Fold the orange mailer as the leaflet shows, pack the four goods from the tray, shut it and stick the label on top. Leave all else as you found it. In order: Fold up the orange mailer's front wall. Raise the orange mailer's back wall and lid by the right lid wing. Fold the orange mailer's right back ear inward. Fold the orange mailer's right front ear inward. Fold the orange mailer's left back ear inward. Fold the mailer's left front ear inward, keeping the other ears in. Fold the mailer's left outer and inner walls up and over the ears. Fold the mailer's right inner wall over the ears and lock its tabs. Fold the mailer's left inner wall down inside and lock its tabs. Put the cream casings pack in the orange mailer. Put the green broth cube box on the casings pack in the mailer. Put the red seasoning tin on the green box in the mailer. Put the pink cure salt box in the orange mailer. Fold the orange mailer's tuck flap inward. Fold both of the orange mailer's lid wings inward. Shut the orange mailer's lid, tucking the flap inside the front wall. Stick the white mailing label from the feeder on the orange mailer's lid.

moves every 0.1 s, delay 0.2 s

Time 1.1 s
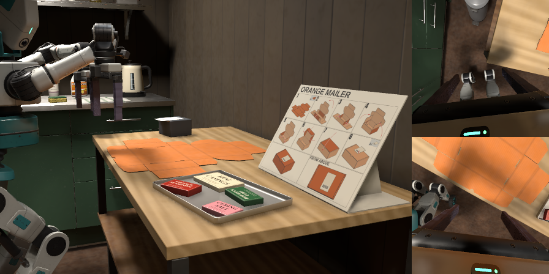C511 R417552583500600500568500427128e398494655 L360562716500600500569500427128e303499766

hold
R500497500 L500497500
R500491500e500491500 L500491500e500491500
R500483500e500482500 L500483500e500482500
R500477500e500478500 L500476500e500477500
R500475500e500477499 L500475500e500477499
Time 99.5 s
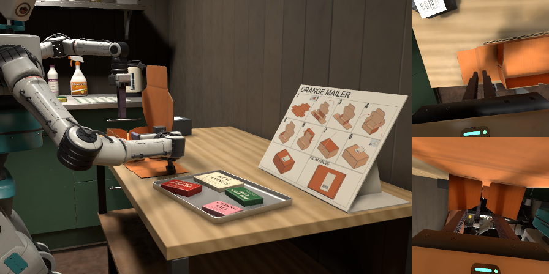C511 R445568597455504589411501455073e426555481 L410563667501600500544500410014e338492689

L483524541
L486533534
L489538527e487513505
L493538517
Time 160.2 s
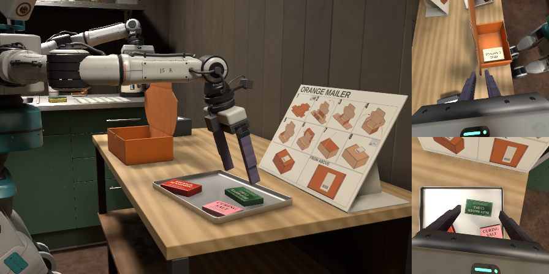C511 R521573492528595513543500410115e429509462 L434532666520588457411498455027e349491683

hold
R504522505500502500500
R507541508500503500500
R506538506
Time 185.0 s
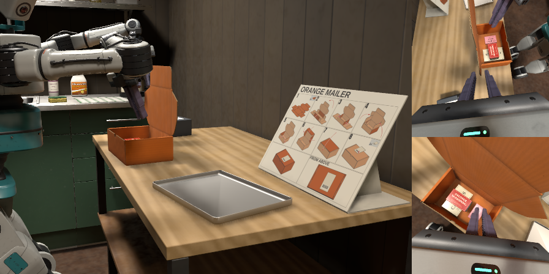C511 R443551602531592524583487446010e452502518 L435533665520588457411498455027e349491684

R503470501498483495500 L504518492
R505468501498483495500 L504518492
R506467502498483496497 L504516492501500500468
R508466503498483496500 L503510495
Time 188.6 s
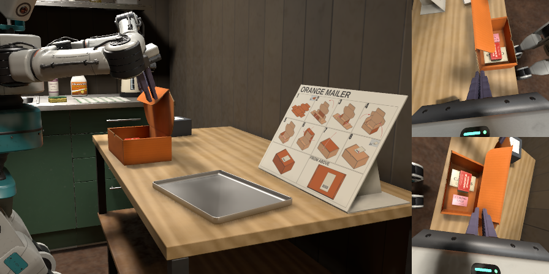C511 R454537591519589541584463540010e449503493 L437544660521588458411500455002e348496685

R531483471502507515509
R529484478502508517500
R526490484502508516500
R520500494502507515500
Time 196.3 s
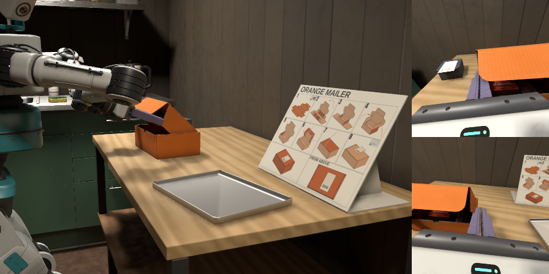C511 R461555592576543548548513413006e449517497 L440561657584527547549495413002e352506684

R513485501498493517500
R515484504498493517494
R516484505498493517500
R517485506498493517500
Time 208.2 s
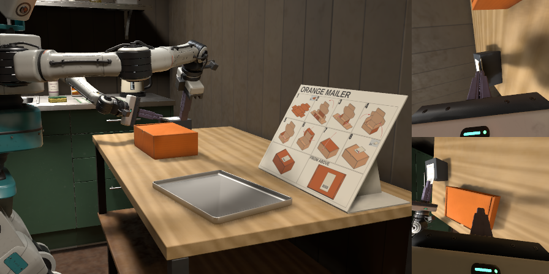C511 R477556613482586547540550423000e453506516 L447569708580527554477596485000e334510693

L492459477500501500500e490477502
L495475463500502500500e503484498
L500487453500502500500e516492494
L504492449500502500500e525497491
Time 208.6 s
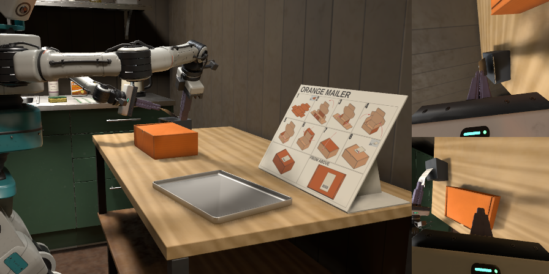C511 R477556613482586547540550423000e453506516 L444555700580527553477596485000e330502693

L506495447500502500500e528499490
L508496447500503500500e531500487
L508499447500503500500e534501484
L508498447500503500500
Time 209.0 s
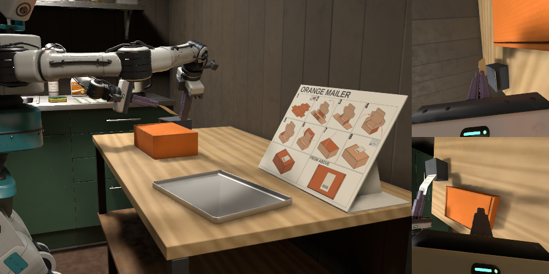C511 R477556613482586547540550423000e453507516 L446552678582527550477596486000e342501689

L509498447500503500500
L510499448500503500500e536505474
L512499449e535504473
L513498449500503500500e533505470
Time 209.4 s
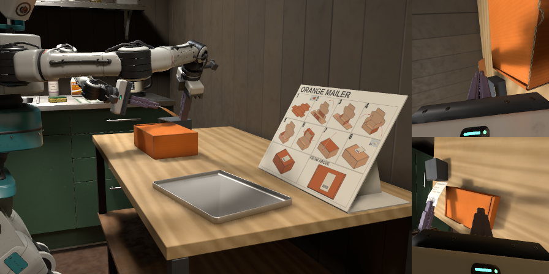C511 R477556613482586547540550423000e453507516 L449551655584528547476596487000e357502680

L513499451500503500500e530506470
L512500458500503500500e525505471
L508500472
L504500486
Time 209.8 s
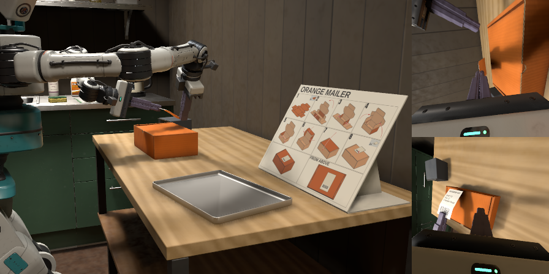C511 R477556613482586547540550423000e453507516 L455550633586527544476596488000e370504667

hold
L500500499
hold
hold
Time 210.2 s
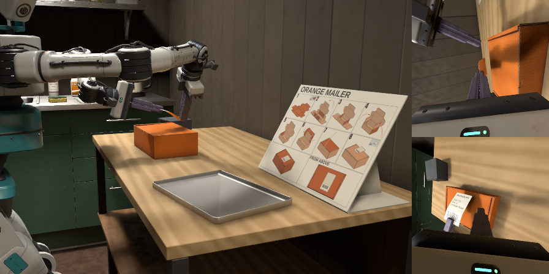C511 R477556613482586547540550423000e453507516 L457550628586527543475596488000e372505664

L496511498
R499500503 L492522496
R493501521 L491524496
R487502539e499497532 L493521497
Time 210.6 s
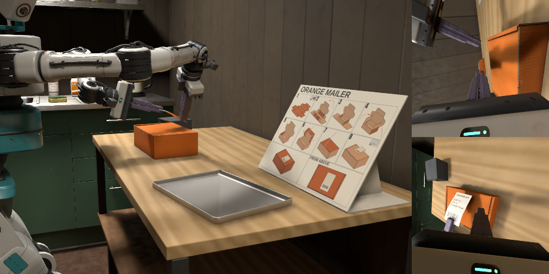C511 R477556613482586547540550423000e453507517 L455554627586528542475596488000e373508664

R484504548e496496538 L495520498
R485508545 L496517498
R491518528500500499500 L497511499
R497525511 L499503499
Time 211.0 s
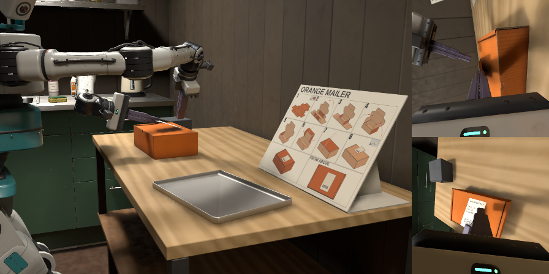C511 R472558630482587547540550423000e451506533 L453563626586527543475596488000e374514662

R500525501501500500500
R500520500
R500511500
hold
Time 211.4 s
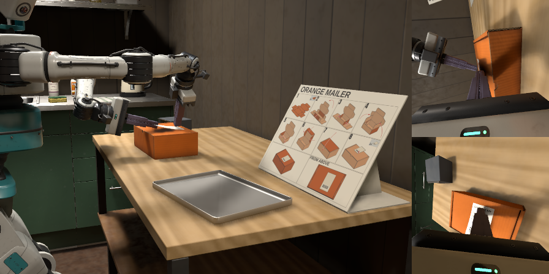C511 R470567634482586547540550423000e451511535 L452564625586527543475596488000e374514662

hold
L500500500500500500512
hold
hold
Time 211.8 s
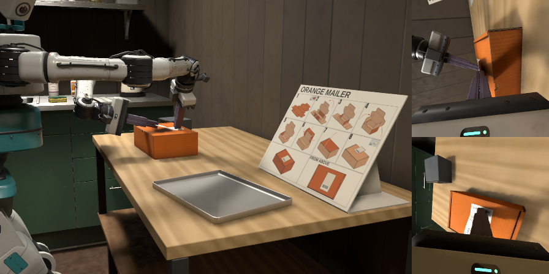C511 R470568635482586548541551424000e451511534 L452564625586527543476596488000e374514662

hold
hold
R500507500
L491498496500500501500
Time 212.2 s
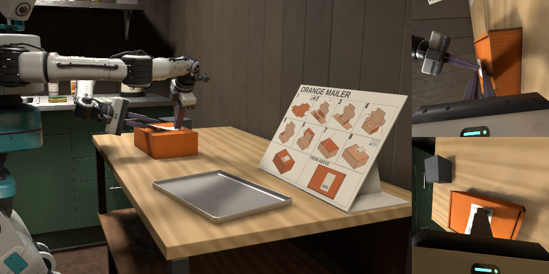C511 R470568635482586548541551424000e451512534 L452564625586527543476596488012e374514662

L474492490499501502500e499495502
R499504500 L466485496496503506500e490483515
R497499499 L469479514493504511500
R491497496 L475477529491505514512
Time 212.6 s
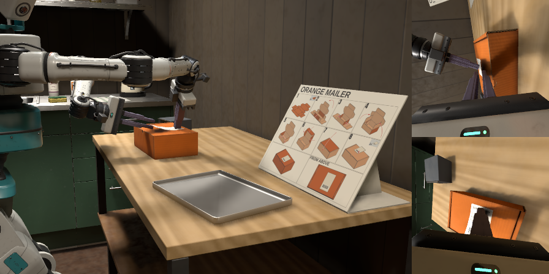C511 R470568635482586548540551424000e451512534 L445562622586530541473595487012e372511665

R482497491 L478478536490506515500
R484501490 L481480539490507515529
R492508494e502500492 L483483542490507515500
R497510499 L484485545490507514540e428481525
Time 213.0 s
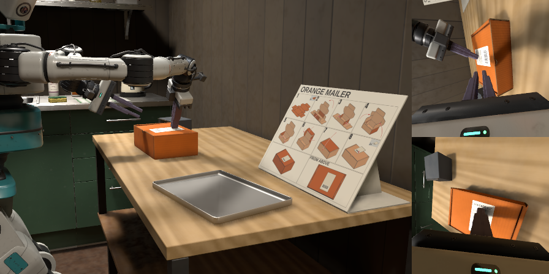C511 R465567632482586547541550424000e452511529 L434552635580552528452585478012e348498686

L486486547491506513528e435486517
R498505500 L488488549491506513520
R496499499 L491491550491505513500
R489496496 L494493539493504509500
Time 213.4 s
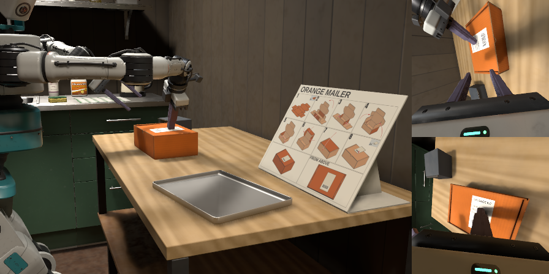C511 R464568631483586548541551424000e452510528 L427546655570571512434570473066e319492694

R482497492 L497497518497503504500
R483501491
R491508495
R498510499
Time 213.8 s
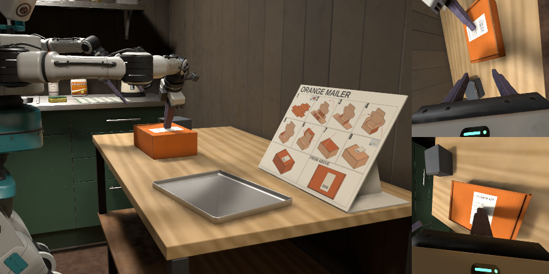C511 R459567629482586547541550424000e452510524 L425543668562578502425560471070e313492695

R499507500
R499504499
R497498498
R490496495
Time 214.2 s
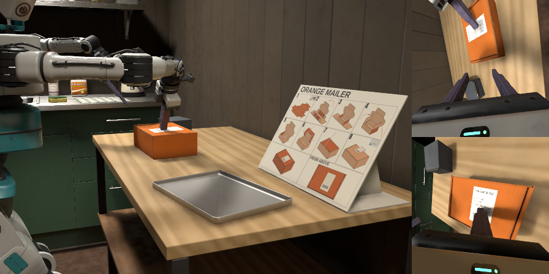C511 R458568628482586548541551424000e453510523 L425543668562578503425560471070e314492695

R482496492
R483501492
R491509495
R498510498
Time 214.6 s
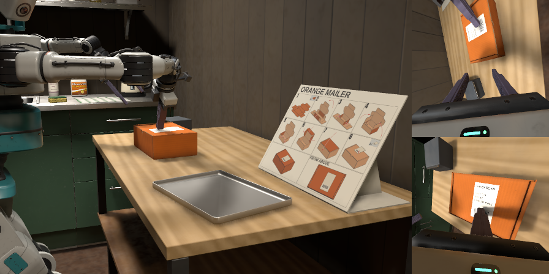C511 R452567626482586547541550424000e453510519 L425544668562578503425560471070e314492695

R499506500
hold
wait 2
R499484499499500500510e500489501 Le500500500
R501462496499500500530e500480500
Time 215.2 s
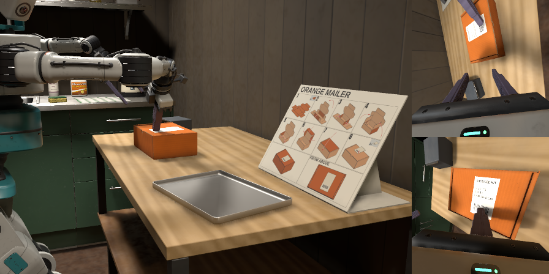C511 R451568625482586548541551424000e453511519 L425544668562578503425560471070e314492695

R506453485e499478487
R511461470500500500540
R515471460500499500526
R516479455500499501519
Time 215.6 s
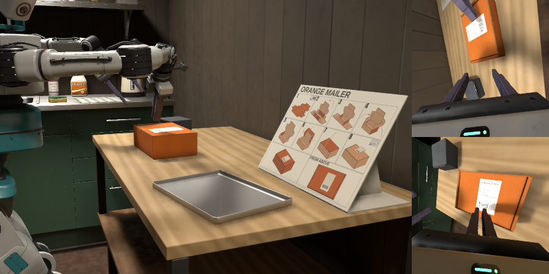C511 R453554620483587547540550423031e452503513 L425544668562578503425560471070e314493695

R517486452
R518491451500500500511
R518495451e489500463
R517497454e489498469
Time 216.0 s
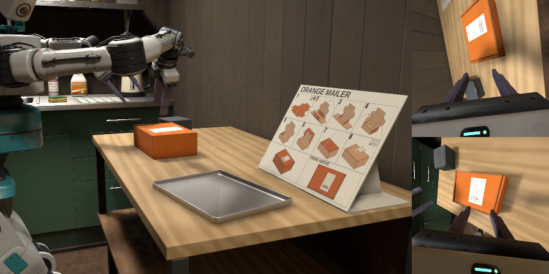C511 R460545600482586547541550424069e449503496 L425544668562578503425560471070e314493695

R511498472e493500482
R504501490
R500501500
hold
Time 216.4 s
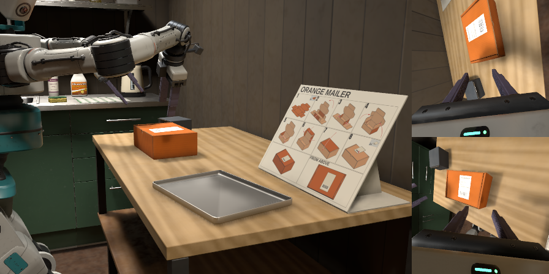C511 R466544585482586548541551424070e446503487 L425544668562578503425560471070e314492695

hold
hold
hold
hold
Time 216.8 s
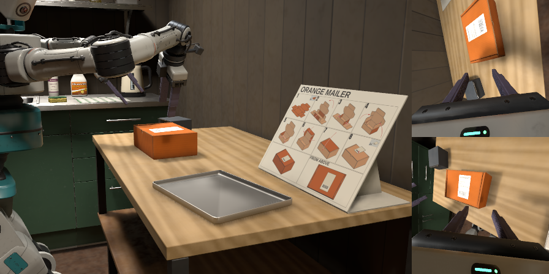C511 R466544585482586547541550424070e446503487 L425544668562578503425560471070e314492695

hold
hold
hold
hold
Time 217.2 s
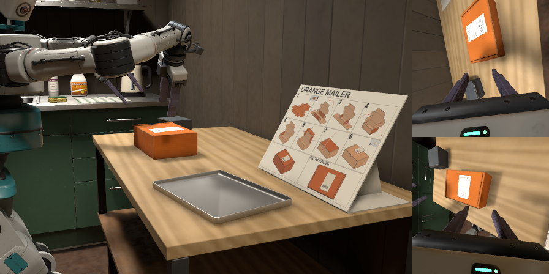C511 R466544585482586547541550424070e446503487 L425544668562578503425560471070e314492695

hold
hold
hold
hold
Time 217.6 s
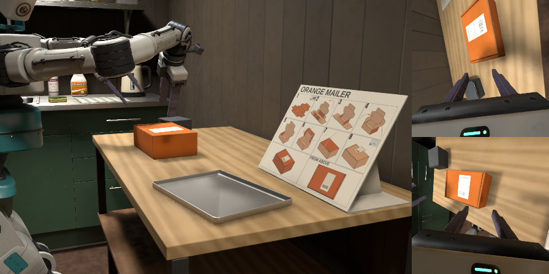C511 R466544585482586547541550424070e446503487 L425544668562578503425560471070e314492695

done
